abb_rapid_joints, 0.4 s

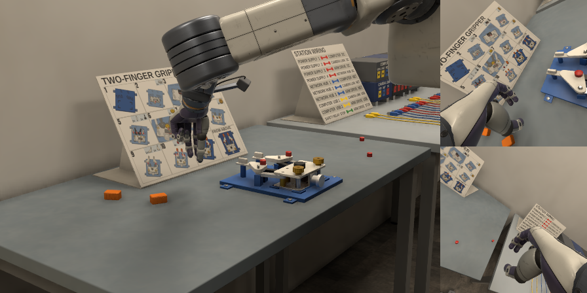R joints 65 124 -63 125 102 -49 5, 340 -500 1130, 0 0 -100, 100 0 0, 33, tips 15 23 124, 24 71 125, 7 70 125, -10 40 66, -21 39 60. L joints 56 62 -77 110 53 -45 28, 527 237 898, 0 0 -100, -88 47 0, 36, tips 15 -21 125, 24 -72 126, 7 -72 126, -10 -40 66, -22 -39 59. Torso joints 757. Base. Camera -419 1133 1233, 68 -70 -24, -72 -69 -2
T_ROB_R: MoveAbsJ [64.6,124.1,-63.3,124.9,101.6,-49.3,4.8], vmax, fine, tool0;
T_ROB_R: g_MoveTo 32.7;
T_ROB_R: Set_thumb [14.7,22.8,124.2];
T_ROB_R: Set_index [23.8,70.6,125.3];
T_ROB_R: Set_middle [6.6,70.5,125.0];
T_ROB_R: Set_ring [-9.8,40.5,65.9];
T_ROB_R: Set_little [-21.5,39.1,59.8];
T_ROB_L: MoveAbsJ [55.6,62.1,-76.8,109.5,52.7,-45.0,27.6], vmax, fine, tool0;
T_ROB_L: g_MoveTo 35.7;
T_ROB_L: Set_thumb [15.2,-21.1,124.8];
T_ROB_L: Set_index [23.8,-71.8,125.5];
T_ROB_L: Set_middle [6.6,-71.9,125.9];
T_ROB_L: Set_ring [-9.6,-40.4,65.5];
T_ROB_L: Set_little [-21.5,-39.2,59.3];
Set_torso [757.2];
Set_base [0.0,0.0,0.0];

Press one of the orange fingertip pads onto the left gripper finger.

T_ROB_R: MoveAbsJ [64.5,124.0,-63.3,124.9,101.5,-49.3,4.9], vmax, fine, tool0;
T_ROB_R: Set_thumb [14.8,22.8,124.3];
T_ROB_R: Set_ring [-9.9,40.3,65.5];
T_ROB_R: Set_little [-20.8,38.8,59.3];
T_ROB_L: MoveAbsJ [53.0,66.8,-77.1,97.4,64.4,-34.5,13.0], vmax, fine, tool0;
T_ROB_L: g_MoveTo 35.9;
T_ROB_L: Set_thumb [15.3,-20.4,124.8];
T_ROB_L: Set_index [23.8,-71.4,125.5];
T_ROB_L: Set_middle [6.5,-71.9,125.8];
T_ROB_L: Set_ring [-9.6,-40.4,65.6];
T_ROB_L: Set_little [-21.4,-39.2,59.4];
Set_base [0.0,0.1,0.0];
